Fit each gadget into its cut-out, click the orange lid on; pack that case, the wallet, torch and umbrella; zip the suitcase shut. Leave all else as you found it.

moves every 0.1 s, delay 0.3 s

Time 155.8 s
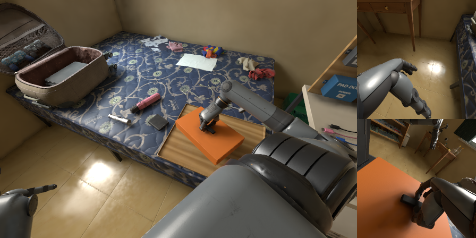C550 R539639360500600496405498469004t515531608i525559610m506545563r486543556e602586296 L386626286513583554590467528096t517513622i529394623m506393625r482393621e431618190 E462550

R519483512501518499500 L535479530515483499500e518506528
R519483512501519499500 L535476526516484500500e507502522
R518483511501519499500 L533475523516486500500e505501520
R518483511500518499500 L532474519516487499500e512501521
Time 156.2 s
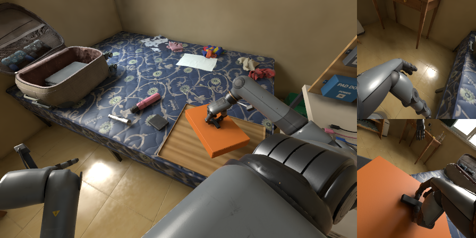C550 R547633366499600496400499496004t515531608i525559610m506545563r486543556e604585290 L400619301497570571580459544096t517513622i529394623m506393625r482393621e439622204 E462550

R518483512500518499500t506516491i499483488 L530474516515489499500e516501520
R519483512501518499500 L527475512514491500500e520501517
R518483511501518499500 L523479509513492500500e521501513
R518483511501518499500 L513487504508496499500
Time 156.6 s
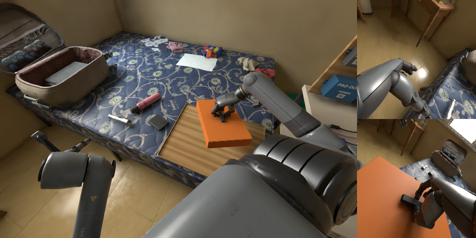C550 R555628371499600496403500524004t515531608i525559610m506545563r486543556e606584286 L414607311481552583570448549096t517513622i529394623m506393625r482393621e443622213 E462550

R518483511501519499500 L504496501503499499500
R518482511500519498500 L499500499
R518482511500518498500
R518483512501518499500
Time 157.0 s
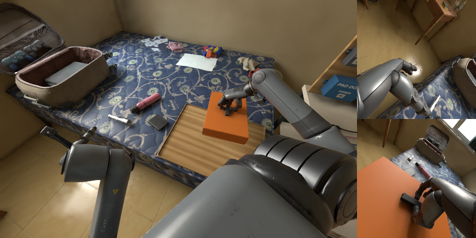C550 R564622376498600497414500550005t517531608i525559610m506545563r486543556e607583282 L420600314474542587566442547096t517513622i529394623m506393625r482393621e449622217 E462550

R518483512501518499500
R518482511500518499500
R518482511500518499500
R518482511501518498500
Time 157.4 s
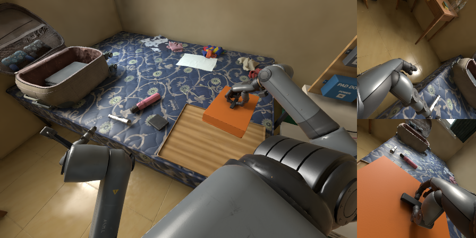C550 R572617382499600498431501572005t517531608i525559610m506545563r486543556e608582281 L420601314475542587566442547096t517513622i529394623m506393625r482393621e449622216 E462550

R518483511501518498500
R517483510500518499500
R516484510500517499500
R513486508500513499500
